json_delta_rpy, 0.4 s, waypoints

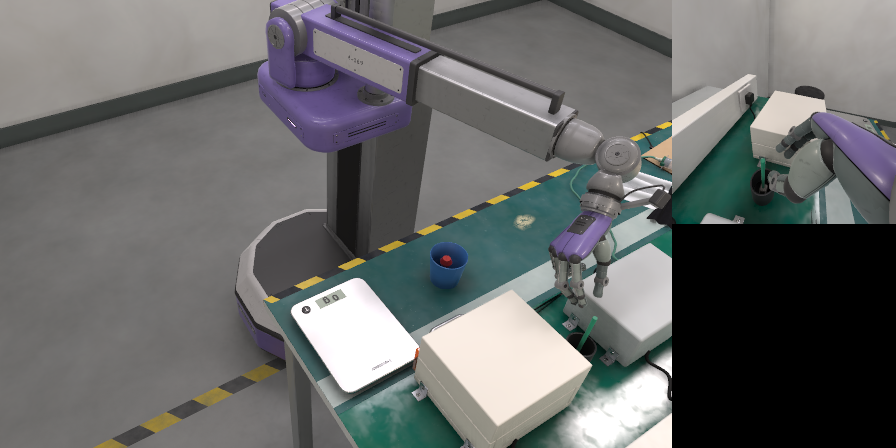R -27 839 161, 5 52 -86, 100 -9 0, 27, tips 15 27 122, 23 69 123, 6 69 123, -9 32 78, -18 32 70. Camera 655 1140 894, -38 -62 -69, -86 52 1

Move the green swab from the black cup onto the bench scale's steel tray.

{"arm": {"position": {"x": 6.4, "y": 31.7, "z": -40.1}, "thumb": {"thumb_x": 0.0, "thumb_y": 0.8, "thumb_z": -0.6}, "index": {"index_x": -0.1, "index_y": 0.0, "index_z": 0.4}, "middle": {"middle_x": 0.0, "middle_y": 0.2, "middle_z": 0.1}, "ring": {"ring_x": -0.1, "ring_y": -0.6, "ring_z": -0.7}, "little": {"little_x": 0.4, "little_y": 0.2, "little_z": 0.5}}}
